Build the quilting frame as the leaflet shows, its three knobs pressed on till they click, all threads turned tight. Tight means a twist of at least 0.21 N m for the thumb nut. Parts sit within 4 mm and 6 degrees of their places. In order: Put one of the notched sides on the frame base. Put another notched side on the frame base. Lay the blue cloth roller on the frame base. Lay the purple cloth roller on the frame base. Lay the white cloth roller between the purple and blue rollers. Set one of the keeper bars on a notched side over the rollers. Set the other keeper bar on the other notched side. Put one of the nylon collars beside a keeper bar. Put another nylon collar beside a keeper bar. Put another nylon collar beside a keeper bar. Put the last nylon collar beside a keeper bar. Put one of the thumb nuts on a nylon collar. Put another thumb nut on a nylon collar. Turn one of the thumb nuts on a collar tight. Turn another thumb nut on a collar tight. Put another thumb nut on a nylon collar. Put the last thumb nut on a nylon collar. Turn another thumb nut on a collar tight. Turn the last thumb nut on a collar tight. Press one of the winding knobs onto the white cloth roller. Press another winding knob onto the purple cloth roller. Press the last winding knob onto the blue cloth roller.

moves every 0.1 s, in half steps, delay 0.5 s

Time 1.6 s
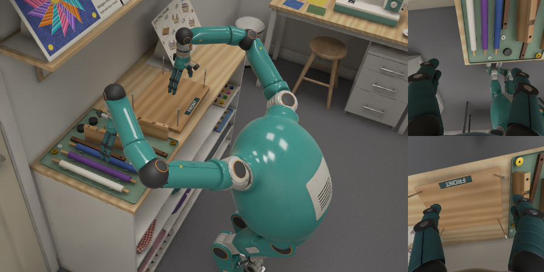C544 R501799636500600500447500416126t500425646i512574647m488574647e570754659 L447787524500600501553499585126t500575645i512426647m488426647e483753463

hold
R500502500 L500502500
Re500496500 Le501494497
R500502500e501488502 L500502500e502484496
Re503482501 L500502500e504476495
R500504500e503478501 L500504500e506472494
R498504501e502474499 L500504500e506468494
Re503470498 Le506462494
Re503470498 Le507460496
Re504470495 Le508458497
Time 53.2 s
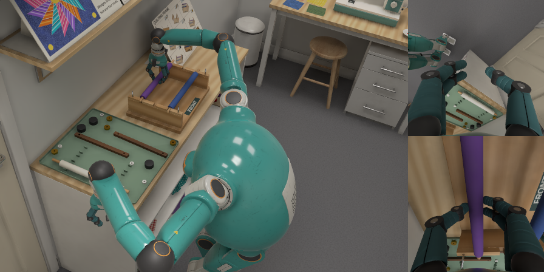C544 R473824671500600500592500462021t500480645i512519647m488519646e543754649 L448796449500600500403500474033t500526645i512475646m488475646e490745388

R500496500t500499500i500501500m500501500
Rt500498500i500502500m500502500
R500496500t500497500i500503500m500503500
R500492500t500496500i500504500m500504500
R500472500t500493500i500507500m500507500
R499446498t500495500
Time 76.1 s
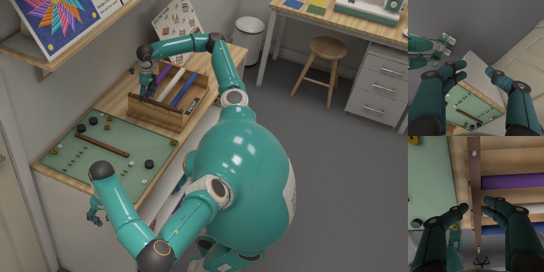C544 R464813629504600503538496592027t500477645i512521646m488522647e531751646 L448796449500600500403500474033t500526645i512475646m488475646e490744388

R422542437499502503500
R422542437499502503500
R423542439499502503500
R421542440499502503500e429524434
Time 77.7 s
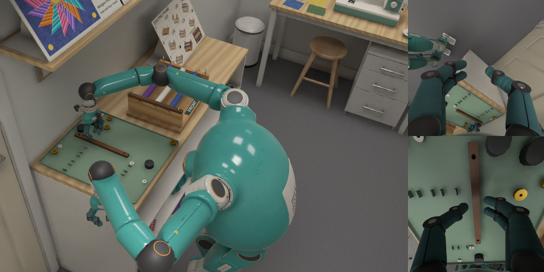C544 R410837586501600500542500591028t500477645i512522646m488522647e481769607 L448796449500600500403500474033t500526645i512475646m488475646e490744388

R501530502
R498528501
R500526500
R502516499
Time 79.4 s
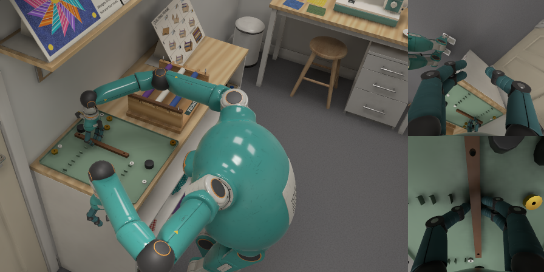C544 R410847586500600500542500591017t500482645i512517646m488516647e480774607 L448797449500600500403500474033t500526645i512475646m488475646e490744388

R500496500t500527487i500484492m500480491
R500474500i500483492
R500446500i500482492m500480491
R502420499
R504402502
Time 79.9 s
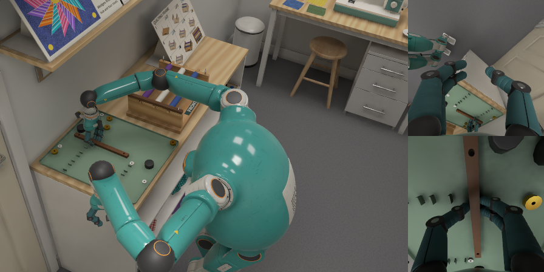C544 R410847586500600500542500591014t500483645i512514647m488514646e480774607 L448797449500600500403500474033t500526645i512475646m488475646e490744388

R509394511
R517400522
R533416543
R546434561
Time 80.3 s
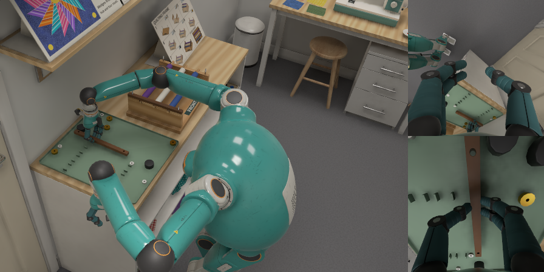C544 R410839586499600501542500591012t500485645i512514646m488514646e481768608 L448796449500600500403500474033t500526645i512475646m488475646e490744388

R554460574
R560478583502498499500
R562492586e567488564
R564498585e568488558
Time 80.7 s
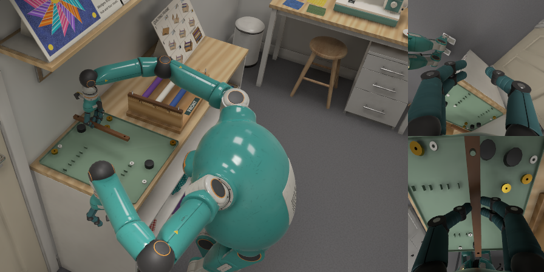C544 R413818590499600500542500591012t500485645i512514646m488514646e486757614 L448797449500600500403500474033t500526645i512475646m488475646e490744388

R564500585501500497500
R562500586
R562498586
R564500585502498499500
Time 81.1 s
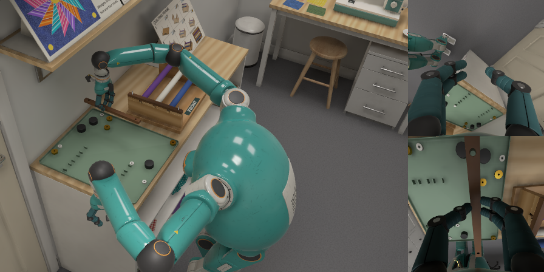C544 R425809607499600501542499591012t500485645i512514646m488514646e499753628 L448797449500600500403500474033t500526645i512475646m488475646e490744388

R564500585
R562500586
R562500586
R562500586502498499500
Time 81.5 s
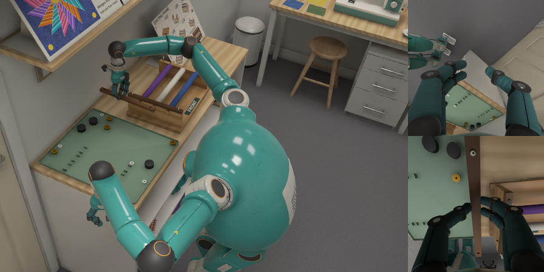C544 R439809625500600502541498591012t500485645i512514646m488514646e514753639 L448796449500600500403500474033t500526645i512475646m488475646e490745388

R562500586
R562500586e554492509
R564500585
R564498585502498499500
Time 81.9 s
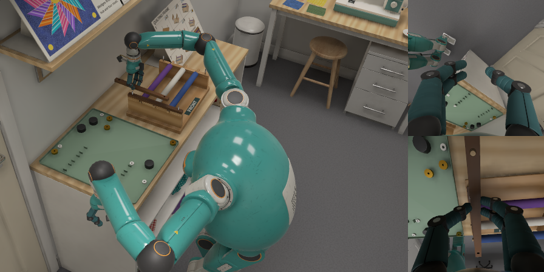C544 R453809644500600503541498591012t500485645i512514646m488514646e529753645 L448797449500600500403500474033t500526645i512475646m488475646e490745388

R564502585
R562500586
R562500586
R562500586502500499500
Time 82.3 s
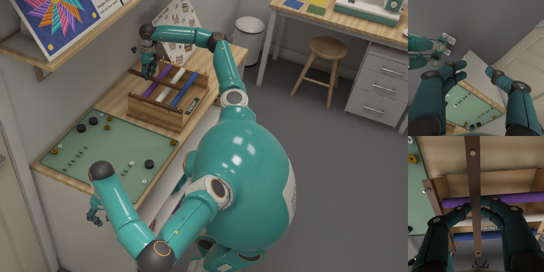C544 R466809663500600503540497592012t500485645i512514646m488514646e541752648 L448796449500600500403500474033t500526645i512475646m488475646e490744388

R561498584
R558500579502498499500
R548500564
R533500543
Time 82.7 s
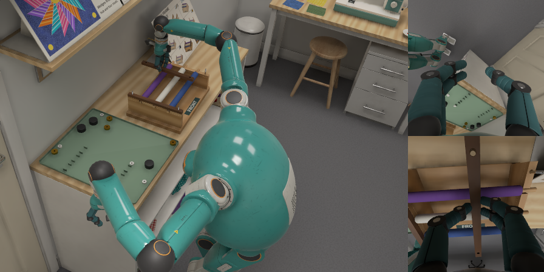C544 R480809682501600504539496592012t500485645i512514646m488514646e548752649 L448797449500600500403500474033t500526645i512475646m488475646e490744388

R517500522503500501500
hold
hold
Rt500523489i500481491
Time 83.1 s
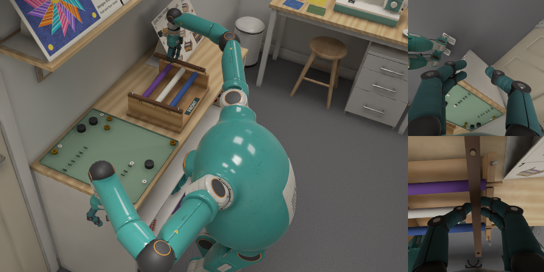C544 R493809700501600504538496592012t500485645i512514646m488514646e549753649 L448796449500600500403500474033t500526645i512475646m488475646e490744388

hold
R499506498501500497500
R499512498499500496500
R497516499499500496500
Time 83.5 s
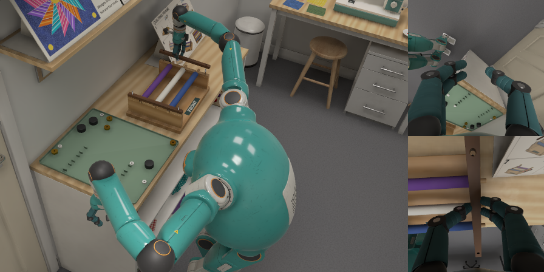C544 R497809704501600505538495592012t500485645i512514646m488514646e549753649 L448796449500600500403500474033t500526645i512475646m488475646e490744388

R498518501
R500518500
R502518499
hold
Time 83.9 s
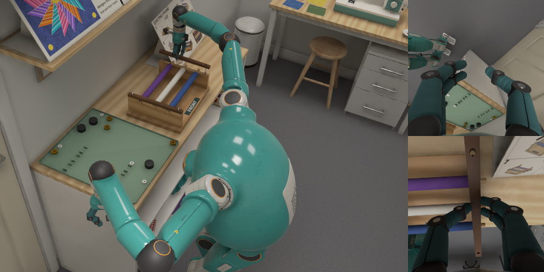C544 R497810704502600506538494592012t500485645i512514646m488514646e549754649 L448796449500600500403500474033t500526645i512475646m488475646e490744388

R500504500
hold
hold
R500512500
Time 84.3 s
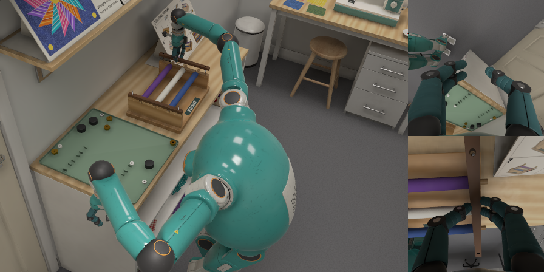C544 R496814704504600505538494592012t500485645i512514646m488514646e548755649 L448797449500600500403500474033t500526645i512475646m488475646e490744388

R500522500
R500518500
hold
hold
hold
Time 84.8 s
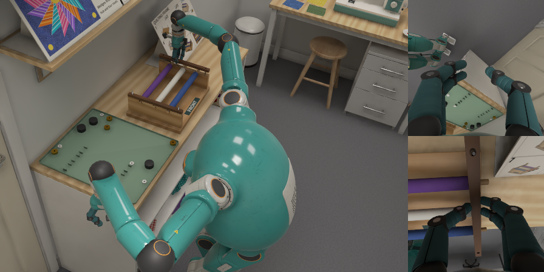C544 R496815704504600505538494592012t500485645i512514646m488514646e548755649 L448796449500600500403500474033t500526645i512475646m488475646e490744388

R500510500
R500520500
R500516500
hold
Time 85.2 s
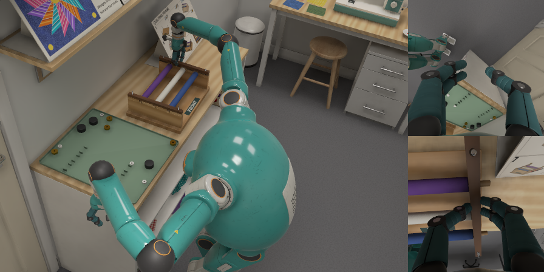C544 R496818704504600505538494592012t500485645i512514646m488514646e548756650 L448796449500600500403500474033t500526645i512475646m488475646e490744388

hold
Rt500517493i500486494m500484494 L478514493500498500500t500497500i500503500m500503500
R500500500t500506498i500495498m500494498 L456530484500496500500t500494498i500504499m500504499
Rt500499500i500501500m500501500 L437546477500494500500t500498500i500502500m500502500
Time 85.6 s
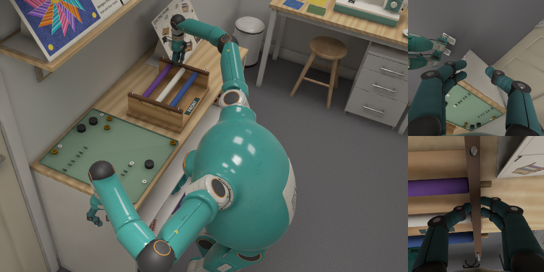C544 R496820704504600505538494592012t500485645i512514646m488514646e548756650 L448796449500600500403500474033t500526645i512475646m488475646e490744388

R500498500t500498500i500502500m500502500 L425552473500494500500t500493498i500505499m500505499
Rt500497500i500503500m500503500 L418556471500494500500t500502501i500499501m500499501
R499494498t500496500i500504500m500504500 L418556471498494501500t500495499i500505499m500505499
R498472494500504500500t500494500i500505500m500506500 L418556471499494503500t500503502i500498501m500498501
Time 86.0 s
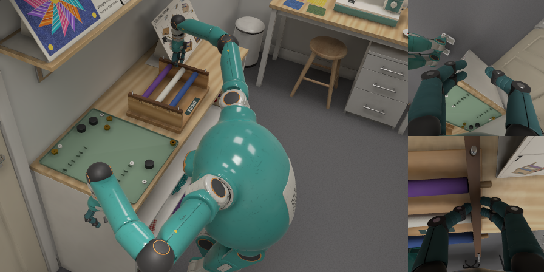C544 R496820704504600505538494592012t500484645i512514646m488514647e548756650 L443800447500600500404500473029t500524645i512477646m488477646e489744388

R499450484500512500500t500496500 L418556471499494503500t500502501
R499452448498534501500i500503500 L418556471499494503500
R494466412498554501500 L418558471499492503500i500499500m500499500e448506542
R495476395498564501500 L418556471500492500500e446514546
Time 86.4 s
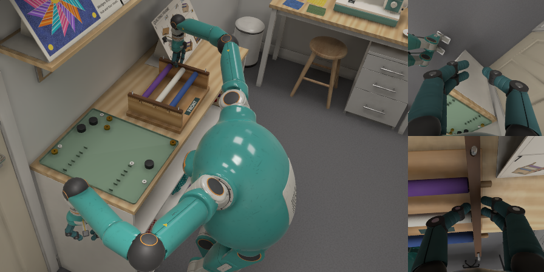C544 R496820703504600505538494592019t500481645i512518646m488517647e548756650 L426811441501600500405501468025t500521644i512479646m488479646e482743393

R494480394497568502500 L422552473500494500500e445524547
R495482392497570502500 L435544478499496503500e460522537
R494482391497570502500 L451532485499496503500
R494482391497570502500 L476516492
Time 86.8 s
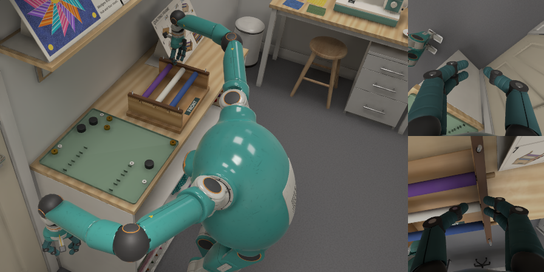C544 R495810690504600504563494577027t500477645i512522647m488522647e555752649 L406825434501600500407501463027t500523645i512478647m488478647e471745400

R493484389496570501500
R494482391498568501500
R494482391498568501500 L500500500
R494482391498570501500
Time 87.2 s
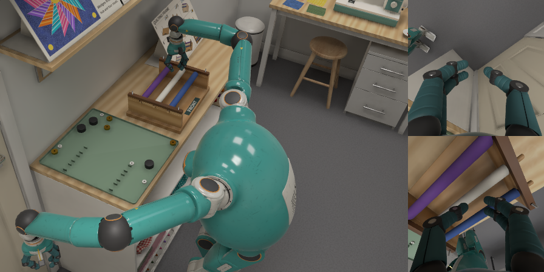C544 R494806670503600502591496542028t500477645i512522647m488522647e564749647 L394833430501600500408501460027t500523645i512478646m488478646e461749409

R494482391498570501500
R494482391499568503500
R493484396501566502500
R495486414500554500500
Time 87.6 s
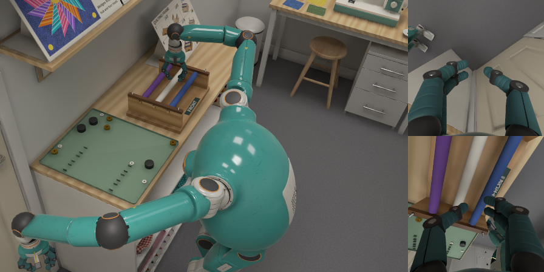C544 R493803646502600500600498492028t500477645i512522647m488522647e566748646 L393834429500600500409500459027t500523645i512478646m488478646e460750410

R496490440498540501500
R498496468497522499500
R499498488497508499500
hold
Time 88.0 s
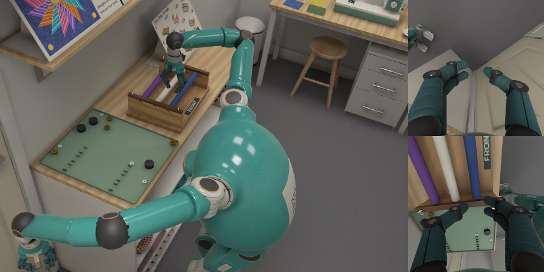C544 R492799622500600501583501444028t500477645i512522647m488522647e562747647 L393834429500600500409500459027t500523645i512478646m488478646e460750410

hold
hold
B500499495
B501498487
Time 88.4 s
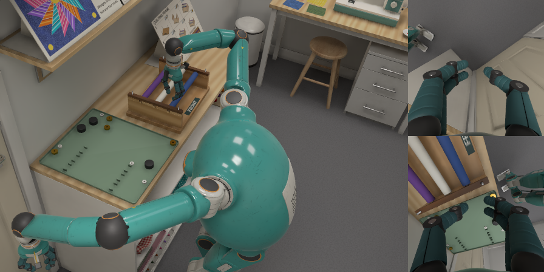C544 R492798614500600500571500430028t500477645i512522647m488522647e557748647 L393834429500600500409500459027t500523645i512478646m488478646e460750410

B501497477
B502495468
B502494459
B502492451
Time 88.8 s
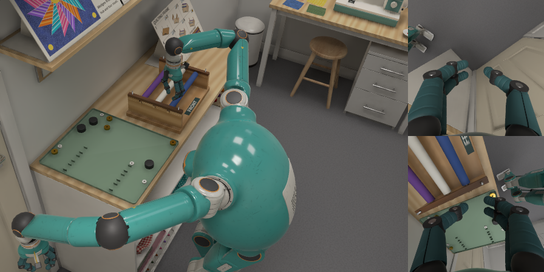C544 R492797614500600500571500429028t500477645i512522647m488522647e558748647 L393834430500600500408500460027t500523645i512478646m488478646e460750410

B503491444
B503490437
B503490431
B503489427
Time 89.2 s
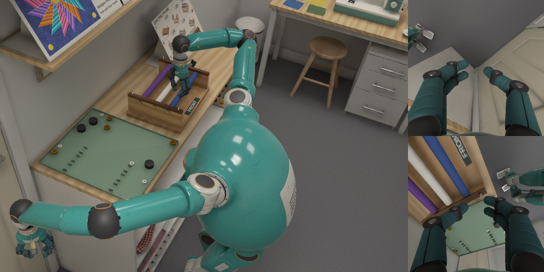C544 R502797622500600500564500423028t500477645i512522647m488522647e571748649 L386834447500600500405500469027t500523645i512478646m488478646e451750421

B503489423
B503488421
B504488419
B504488419
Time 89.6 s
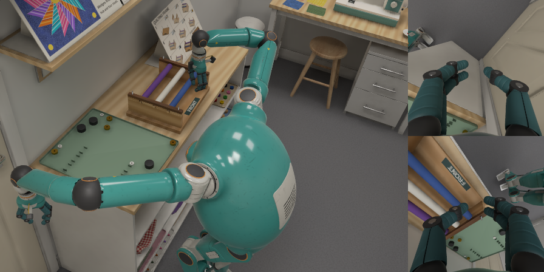C544 R524797634500600500548500412028t500477645i512522647m488522647e597748647 L378834484501600500401501487027t500523645i512478646m488478646e436750447

B504488420
B503488422
B503488425
B503489429
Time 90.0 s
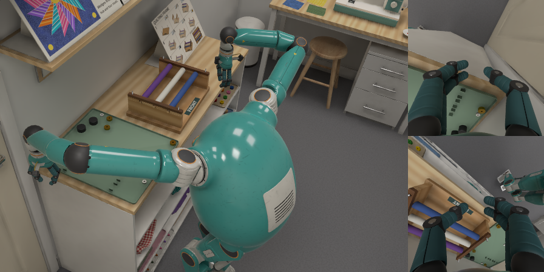C544 R555797643500600500526500403028t500477645i512522647m488522647e628747638 L377834532501600500401501511027t500523645i512478646m488478646e425750482

B503490435
B503491441
B503492448
B502494456
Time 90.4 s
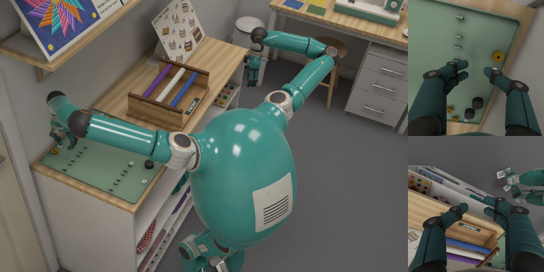C544 R586797644500600500502500400028t500477645i512522647m488522647e657748623 L388834579501600500406501534027t500523645i512478646m488478646e422750518

B501495465
B501496473
B501497483
B501499492
